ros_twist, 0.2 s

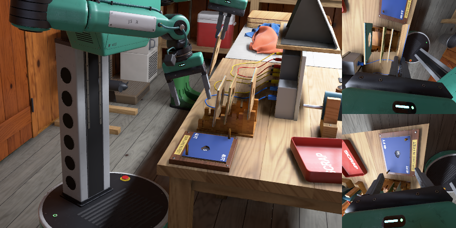R 565 -193 167, 25 17 -95, -82 -49 -30, 82. L 514 9 311, -14 -8 -99, -88 -45 16, 6. Base. Camera 1295 -1232 612, -57 74 -37, 78 62 4

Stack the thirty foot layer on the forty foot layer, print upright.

right_twist: {linear: {x: -0.052, y: 0.020, z: 0.211}, angular: {x: 0.33, y: -0.55, z: 0.31}}
right_gripper: {position: 0.082}
left_twist: {linear: {x: 0.076, y: -0.076, z: -0.007}, angular: {x: -0.24, y: 0.34, z: 0.25}}
left_gripper: {position: 0.000}
cmd_vel: {linear: {x: 0.000, y: 0.000}, angular: {z: 0.00}}
